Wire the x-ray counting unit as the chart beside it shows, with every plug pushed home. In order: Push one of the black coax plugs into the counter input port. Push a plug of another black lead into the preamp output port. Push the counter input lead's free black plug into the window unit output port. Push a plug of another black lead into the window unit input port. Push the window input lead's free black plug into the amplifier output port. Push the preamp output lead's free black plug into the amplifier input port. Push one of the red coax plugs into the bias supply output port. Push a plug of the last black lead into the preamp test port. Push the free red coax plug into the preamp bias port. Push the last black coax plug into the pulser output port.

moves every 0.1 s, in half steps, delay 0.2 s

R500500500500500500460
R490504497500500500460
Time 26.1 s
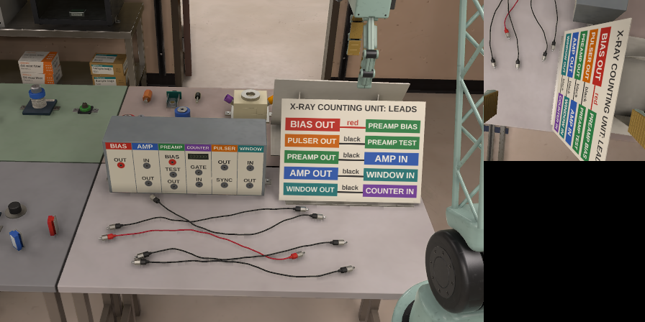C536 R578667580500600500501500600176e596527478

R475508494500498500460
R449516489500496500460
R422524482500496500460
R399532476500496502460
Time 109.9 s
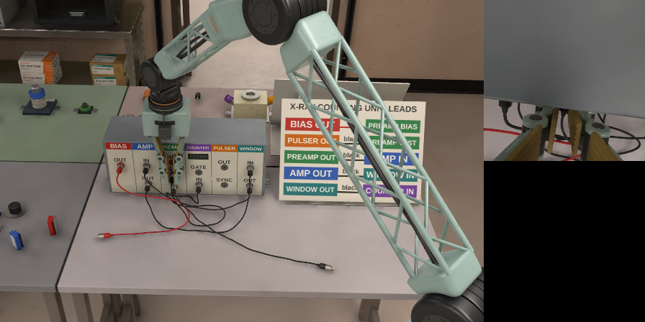C536 R455750575501600503600499499013e522597504

R497502526
R497502510
R497502494
R499500492
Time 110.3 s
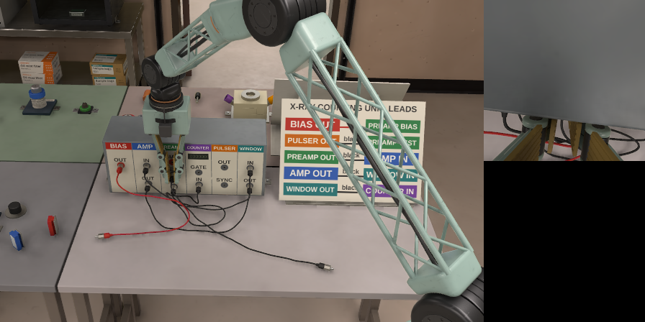C536 R455750576500600502600500499013e522598505

hold
hold
hold
R500500500500500500500 B500500500
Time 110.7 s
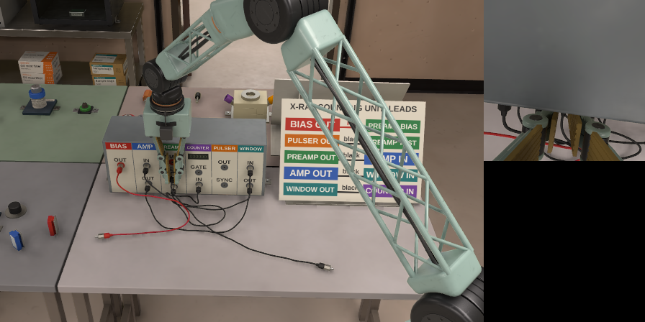C536 R455751576499600505600501499013e522596503

hold
hold
hold
R500500500500500500514
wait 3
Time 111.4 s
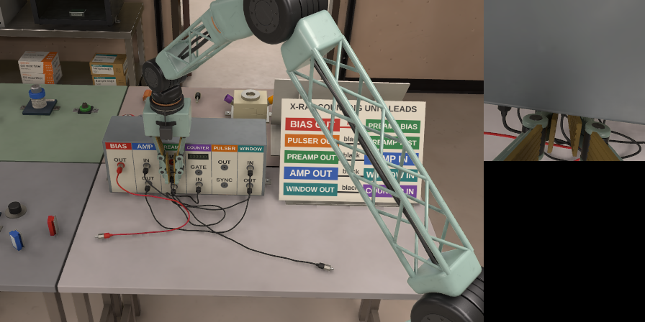C536 R455751576499600505600501499014e522597504

R500498498
R500486498
R498472496
R493452487
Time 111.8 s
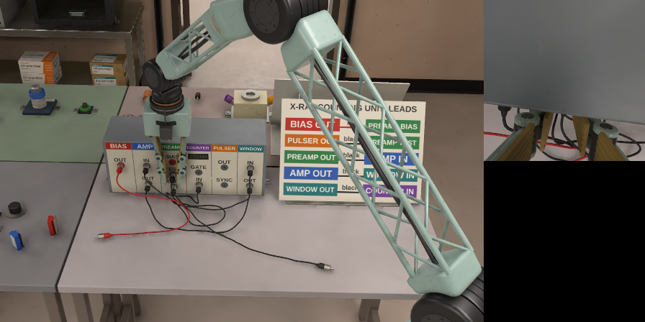C536 R455750576500600505600501499028e523596503

R487438475500498498500
R478436460500490498500
R467450451500480498500
R458468444500462500500
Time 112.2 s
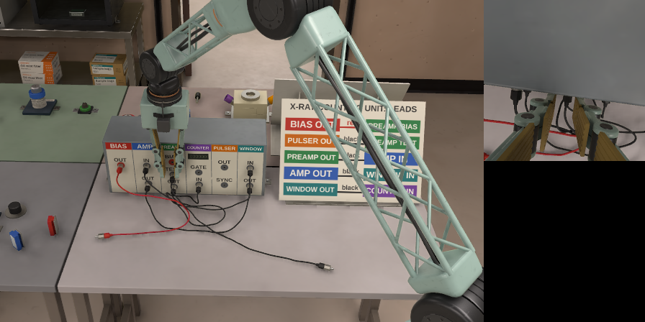C536 R453739572500600505600500501028e524590497

R452480441498446500500
R450492439498436500500
R446502439498432500500
R446508441498430500500
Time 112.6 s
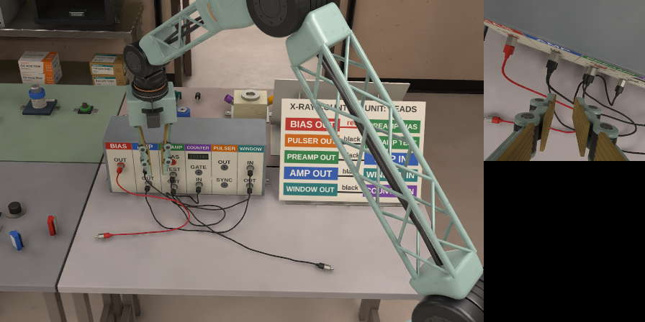C536 R443733560498600505595500531028e522588489

R444516445498428500500
R444524445498428500500
R444528447498428502500
R447536453498428502500
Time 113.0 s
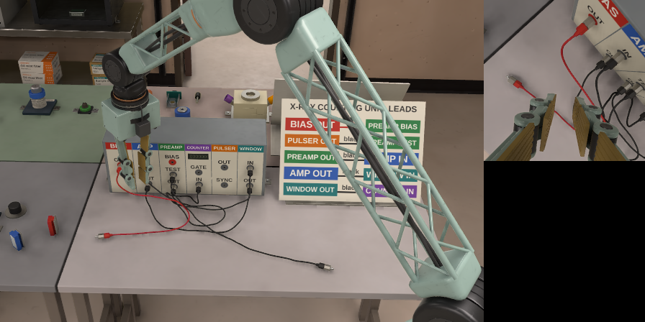C536 R433735549497600504571499570028e517589486

R449542457498428502500
R452554463498430502500
R457560470500432502500
R468564479500444502500
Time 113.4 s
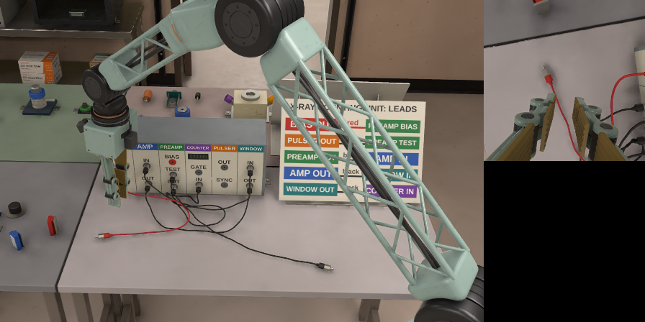C536 R420743538496600501519500598028e506596483

R477566486498458504500
R489556495498474504500
R498536500500488502500
R500516500500496502500
